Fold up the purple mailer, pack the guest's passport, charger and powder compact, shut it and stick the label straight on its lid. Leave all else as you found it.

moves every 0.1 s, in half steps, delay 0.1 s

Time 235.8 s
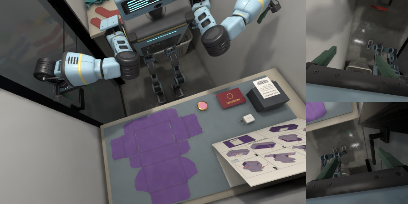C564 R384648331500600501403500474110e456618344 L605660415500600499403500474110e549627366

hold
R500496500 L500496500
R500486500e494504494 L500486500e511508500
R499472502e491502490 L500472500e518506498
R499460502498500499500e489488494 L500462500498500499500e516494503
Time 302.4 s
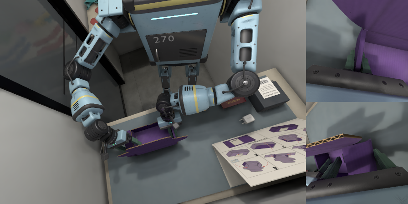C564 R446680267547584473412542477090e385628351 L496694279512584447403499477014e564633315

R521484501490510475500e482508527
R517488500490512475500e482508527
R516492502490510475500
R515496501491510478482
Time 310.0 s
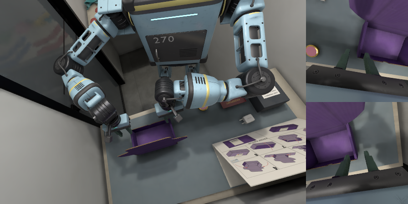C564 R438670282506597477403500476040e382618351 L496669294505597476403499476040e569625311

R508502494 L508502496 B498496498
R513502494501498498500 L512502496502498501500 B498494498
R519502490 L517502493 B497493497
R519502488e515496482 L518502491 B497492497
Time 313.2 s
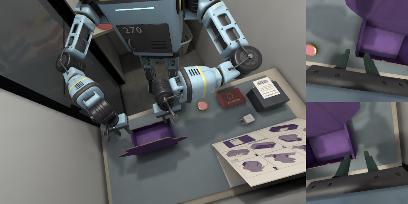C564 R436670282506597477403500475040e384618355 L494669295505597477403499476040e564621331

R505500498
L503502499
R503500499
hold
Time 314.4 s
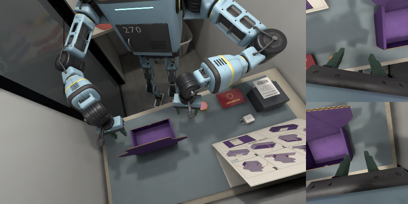C564 R431667278506597477403500476040e384617355 L519672304499598482404504526069e589618347

R474492482 L599514537510560495500
R476492485 L601512538508558494510
R478490486 L602512536508558494500
R478490484 L602512536509558493510
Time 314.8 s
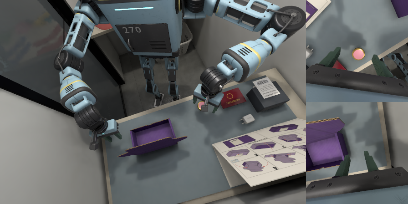C564 R426666275506597477403500476040e384615354 L539675311497599489421504561089e601613360

R487494489 L602512536509558493500
L602514536508560494509
L602514536508560494500
L596512534508556494500
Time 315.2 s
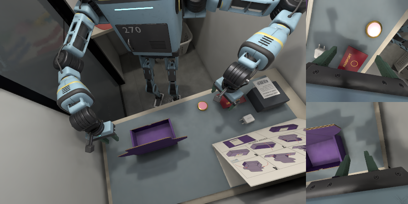C564 R424664273506597477403500476040e385614354 L564678320499600497459502591108e612605379

L558506521505534498500
R498500499500498500500 L521502507503512499500
R498502499
hold
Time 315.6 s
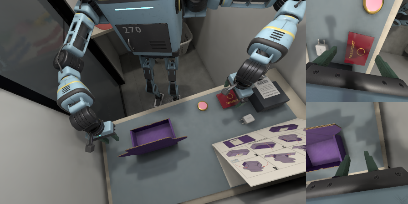C564 R424664273506597477403500475040e385614354 L571679323500600500474500597108e613603384

hold
hold
R502498501 L500498500
R502496501 L498496499
hold
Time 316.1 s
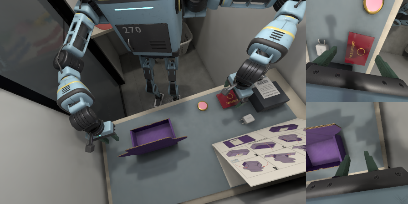C564 R424664273506597477403500475040e385614354 L571679323500600500474500597108e613603384

R500498500
hold
hold
L513536511
L525568519
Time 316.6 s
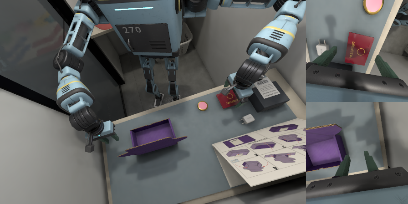C564 R424664273506597477403500475040e384614354 L571679323500600500474500597108e613603384

L522568516
L509548505
L500530500
L498518499500500500496
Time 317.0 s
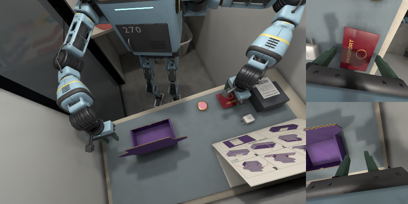C564 R424664273506597477403500475040e384614354 L575693326500600500474500597108e613605384

L498510499
L500506500500500500496
hold
L500500500500500500496
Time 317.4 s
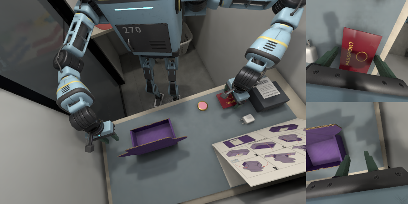C564 R424664273506597477403500475040e384614354 L575694326500600500474500597100e613605383

hold
L500500500500500500496
hold
L500500500500500500496
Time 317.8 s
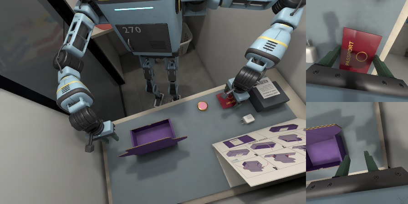C564 R424664273506597477403500475040e384614354 L575694326500600500474500597092e613605383

hold
L500500500500500500496
hold
L500492500
L500456500
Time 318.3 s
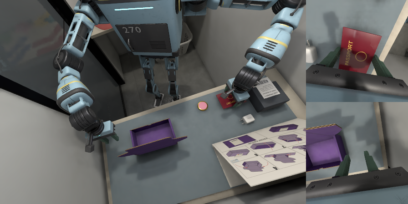C564 R424664273506597477403500475040e384614354 L575694326500600500474500597087e613605383

L498418499
L490408499
L475420499
L448448496
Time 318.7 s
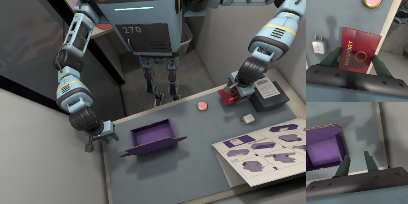C564 R424664273506597477403500475040e385614354 L572676326500600500474500596087e614601387

L422474493
L405490492
L399496492e469530425
L396496493e464526421
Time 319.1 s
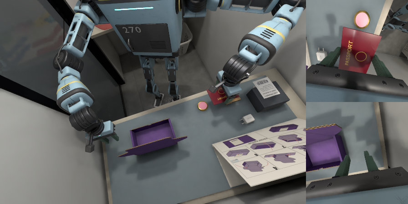C564 R424664273506597477403500475040e385614354 L553673324500600500474500596087e610607375

L397496491
L396500493
L396498493
L396496493499502502500
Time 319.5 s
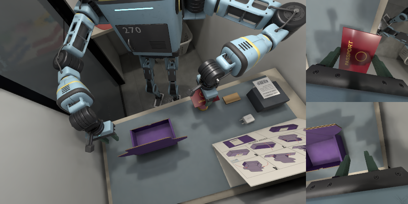C564 R424664273506597477403500475040e384614354 L533672322500600500474500596087e602612361

L396496493
L396498493e419518429
L397498491
L397496491
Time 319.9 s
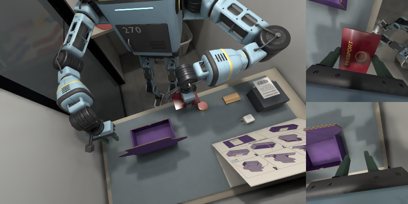C564 R424664273506597477403500475040e384614354 L508671320500600500474500597087e582618341

L396498493
L396498493
L398498494
L398496494500502500500
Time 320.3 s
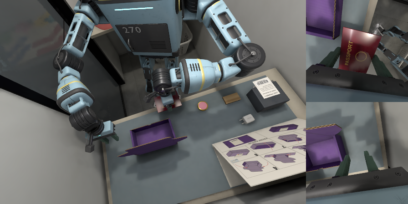C564 R424664273506597477403500475040e384614354 L485671318500600500475500597087e561621331

L405496494
L440498496
L479500499
hold
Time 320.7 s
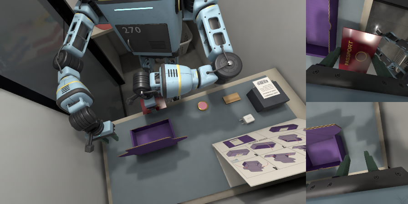C564 R424664273506597477403500475040e384614354 L471670317500600500475500597087e548622327

hold
hold
hold
L493502461e487488495
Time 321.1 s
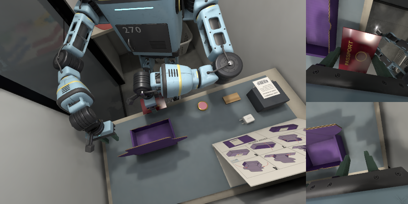C564 R424664273506597477403500475040e384614354 L472670317500600500475500597087e548622327

L487502423
L486504402
L486506395
L491504393
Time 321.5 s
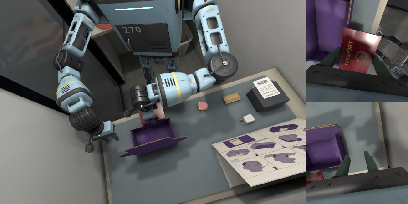C564 R424664273506597477403500475040e385614354 L469671298500600501475499597087e541619326

L498504399498500499500
L502506416
L504506436
L504516459
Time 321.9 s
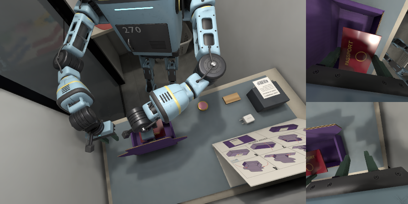C564 R424664273506597477403500475040e385614354 L469672281500600501475499597087e534618325

L504530478
L504548489
L500558494
L499558497e490520505
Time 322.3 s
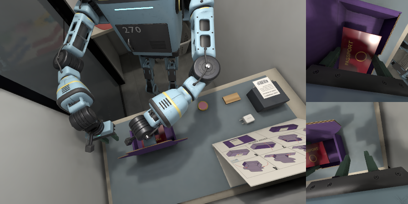C564 R424664273506597477403500475040e385614354 L470682277500600500475500597087e529622326

L501548498
L501542498
L500538500
L500522500
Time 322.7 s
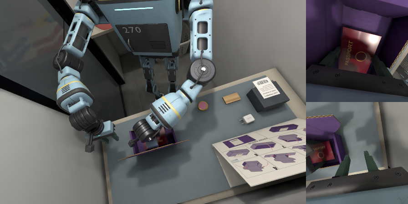C564 R424664273506597477403500475040e384614354 L470691276500600500475500597087e527625327

hold
hold
L500512500
L499520502
L501518503
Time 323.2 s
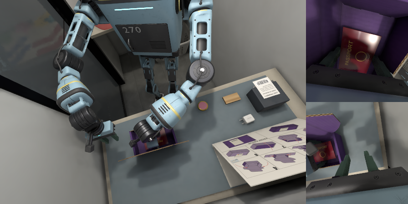C564 R424664273506597477403500475040e384614354 L470693276500600500475500597087e526627328

L502512501502500501510
L500504500500500500503
L500502500500500500500
hold
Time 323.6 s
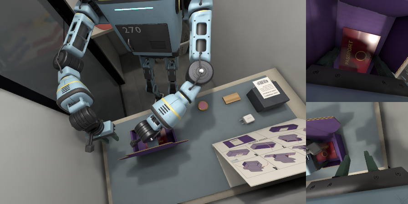C564 R424664273506597477403500475040e384614354 L470695276500600500475500597090e526627328

L500498500
L501488498
L501470496
L501446498
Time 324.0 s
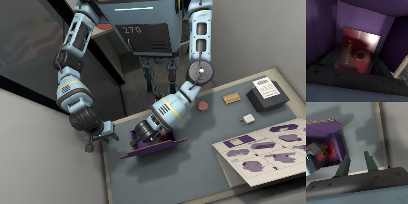C564 R424664273506597477403500475040e384614354 L470694276500600500475500597090e527626327

L500426500500500500497
L499414504
L497414509500500500497e517456489
L492434533
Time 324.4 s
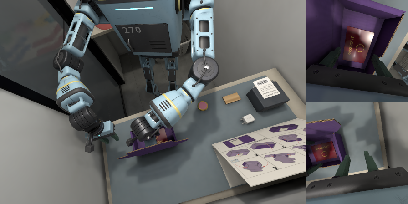C564 R424664273506597477403500475040e384614354 L470677277500600500475500597084e531618325

L496458554500500500497
L534480548
L578492532501498498497
L601500525
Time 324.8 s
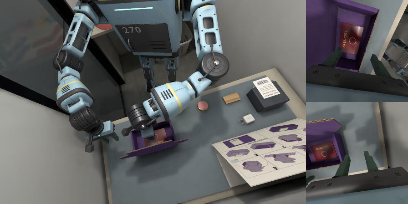C564 R424664273506597477403501475040e384614354 L474669286500600499475501597078e543617325

L606502525502498501497
L603500526e601494527
L601498525502498501497
L599498525
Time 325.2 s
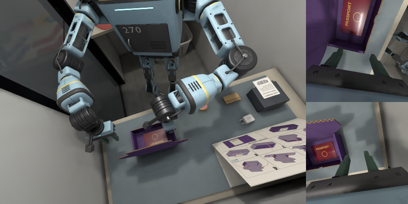C564 R424664273506597477403500475040e384614354 L496669292500600499474501596072e566617332

L601502525501498498497
L602500524
L600498523500498500500
L599498525
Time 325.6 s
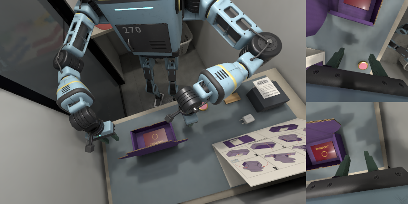C564 R424664273506597477403500475040e384614354 L516669297500600499472501596069e580616339

L601498525502498501497
L601500525
L600500523501498498497
L600500523
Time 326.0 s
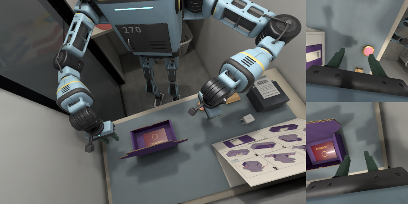C564 R424664273506597477403500475040e384614354 L538669302500600500471500596066e596613353

L601498525500498500500
L601498525
L601500525500498500497
L599500520
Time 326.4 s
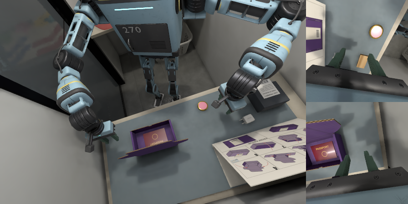C564 R424664273506597477403500475040e384614354 L563668309500600500470500595060e609607373

L591498511501498498500
L576498483501496498500
L557502452
L537510432500498500500
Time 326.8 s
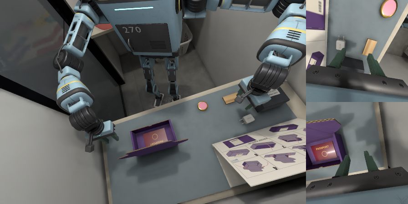C564 R424664273506597477403500475040e384614354 L581668308500600500468500595060e611605377

L522522425e474518446
L512550447500498500500e476518453
L506568472
L501554492
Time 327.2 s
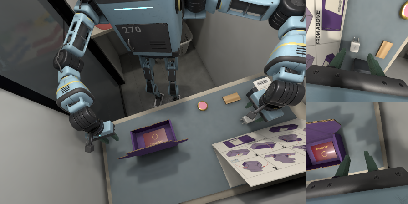C564 R424664273506597477403500475040e385614354 L586673296500600500467500594060e607608369

hold
hold
L500500500
L502506501
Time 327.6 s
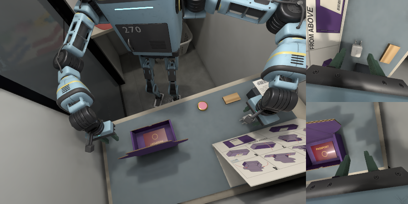C564 R424664273506597477403500475040e385614354 L586680295500600500467500594060e606610367

L511532504500496500500
L521556507
L516560508500498500500
L506548502
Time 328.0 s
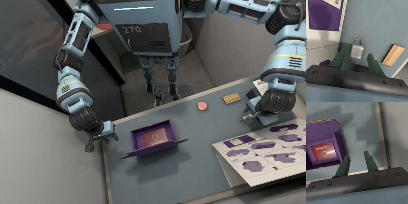C564 R424664273506597477403500475040e385614354 L588687296500600500465500594060e606611368

L500530500
L500516500500498500495
L500508500
L500506500500500500495
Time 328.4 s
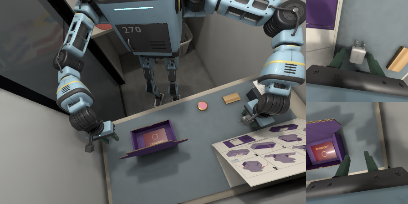C564 R424664273506597477403500475040e385614354 L589694296500600500464500593056e605614367

hold
L498500499500500500495
hold
L500500500500500500495
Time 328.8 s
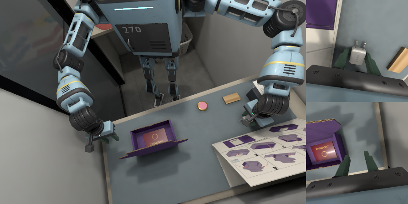C564 R424664273506597477403500475040e385614354 L589695296500600500464500593046e605614366

hold
L500500500500500500495
L500500500
L500500500500500500495
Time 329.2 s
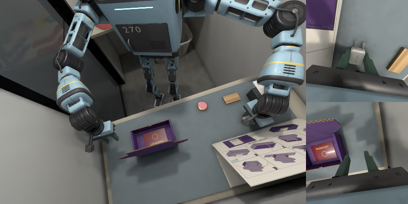C564 R424664273506597477403500475040e385614354 L589695296500600500464500593036e605614366

hold
L500492500
L500456500
L498418499
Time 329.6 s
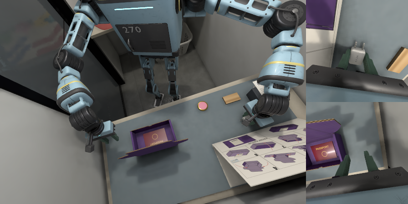C564 R424664273506597477403500475040e385614354 L589694296500600500464500593035e605614367

L490406499
L475418499500502500500
L448446498
L421472495500502500500
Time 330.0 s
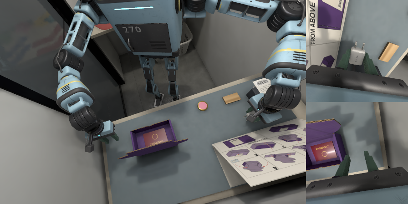C564 R424664273506597477403500475040e385614354 L586677296500600500465500594035e607609369

L404488496500504500500e479504463
L398494495
L396494495500502500500
L396494495502504501500
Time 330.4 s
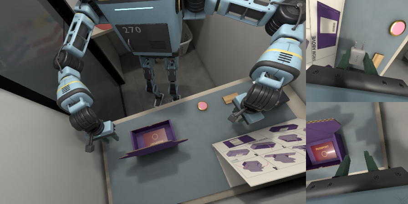C564 R424664273506597477403500475040e385614354 L567672295500600500466501594035e603610362

L397496497502504501500
L395496497
L396494495500502500500e450508448
L396494495500504500500
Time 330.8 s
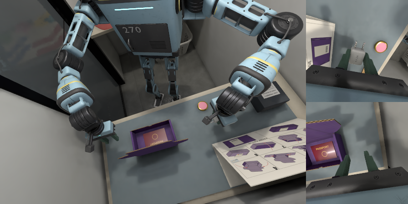C564 R424664273506597477403500475040e385614354 L541671293500600500468500595035e592614349

L398496495499504502500
L397496497499504502500
L398494495
L398494495500502500500
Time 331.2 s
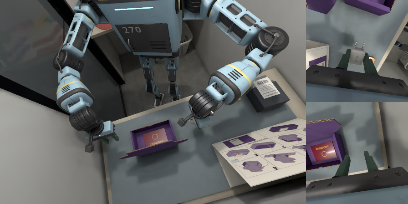C564 R424664273506597477403500475040e385614354 L522670292500600500471500596035e582616341

L396496495500504500500e422502457
L396496495e417498460
L398494495500504500500
L403494493
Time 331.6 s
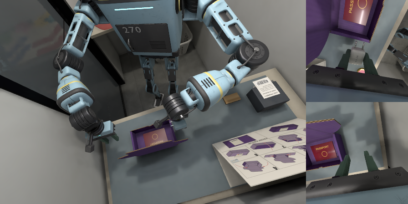C564 R424664273506597477403500475040e385614354 L496669291500600500473500596035e560617329

L418496479500502500500
L441498468499502502500
L468498476497502501500
hold
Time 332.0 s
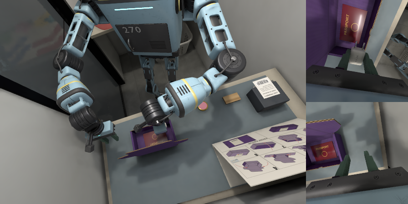C564 R424664273506597477403500475040e385614354 L480668286500600500475500597035e546616326

hold
hold
L505522487502500501500
L507542475503502499500
